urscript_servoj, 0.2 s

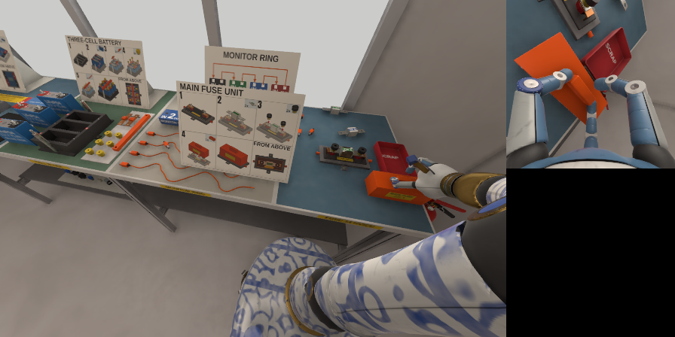R joints 4 -2 -48 126 57 39 -32, 430 -251 88, 70 -1 -71, 35 -87 35, 46, tips 0 -39 147, 12 8 140, -34 22 147. Torso joints 375. Base. Camera 13 166 542, 60 13 -79, 21 -98 0
servoj([0.0656, -0.0318, -0.8294, 2.2015, 0.9925, 0.6757, -0.5608])
rq_move(172)
set_thumb([0.000, -0.039, 0.147])
set_index([0.012, 0.008, 0.140])
set_middle([-0.034, 0.022, 0.147])
set_torso([0.375])
set_base([0.000, 0.000, 0.0000])

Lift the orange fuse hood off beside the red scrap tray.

servoj([0.0675, -0.0245, -0.8332, 2.1999, 1.0018, 0.6866, -0.5778])
rq_move(162)
set_thumb([0.000, -0.042, 0.147])
set_index([0.018, 0.011, 0.141])
set_middle([-0.038, 0.023, 0.147])
set_base([0.000, 0.000, 0.0001])
